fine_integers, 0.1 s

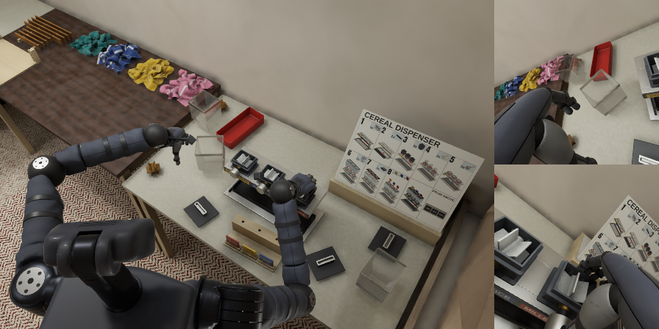R 570 -348 214, 11 -7 -99, 86 -49 13, 96, tips 15 -13 123, 21 99 125, 4 99 125, -13 100 122, -27 90 109. L 651 69 308, 0 1 -100, -100 3 0, 77, tips 15 -1 124, 24 -92 126, 6 -93 126, -10 -40 66, -22 -39 59. Base. Camera -195 -320 1337, 61 11 -78, 12 -99 -5
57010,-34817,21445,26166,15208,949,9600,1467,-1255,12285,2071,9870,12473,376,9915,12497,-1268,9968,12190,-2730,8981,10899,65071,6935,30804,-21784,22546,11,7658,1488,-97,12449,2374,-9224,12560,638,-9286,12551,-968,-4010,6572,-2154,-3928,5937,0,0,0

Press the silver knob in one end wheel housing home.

56905,-34731,21029,26211,15215,950,8947,1467,-1355,12285,2071,9970,12473,376,10015,12497,-1268,10068,12191,-2756,9116,10896,65098,6927,30798,-21785,22546,15,7658,1486,-111,12450,2377,-9204,12562,637,-9267,12550,-975,-4071,6486,-2127,-3922,5880,1,-1,-1
